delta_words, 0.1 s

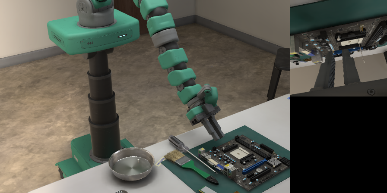R 223 787 1189, 47 63 -62, 79 1 61, 14. Camera 846, -2 46 89, 100 4 0

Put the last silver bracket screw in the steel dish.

R right 9 down 11 near 3 tipaway 1
